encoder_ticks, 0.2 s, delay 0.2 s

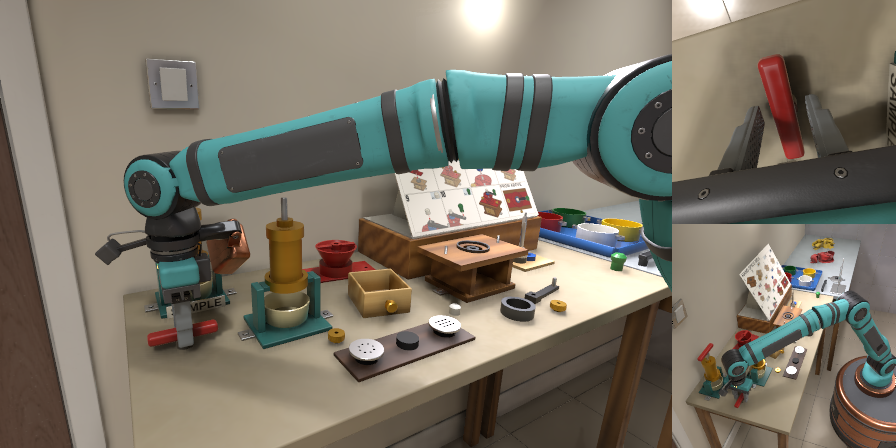R joints -68 29 74 0 76 136, 393 810 27, 0 0 -100, 93 36 0, 40. Camera -158 638 344, 96 -10 -27, -10 -99 1
1278,2378,2894,2048,2918,3601,40

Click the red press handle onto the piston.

1278,2378,2893,2048,2919,3600,0
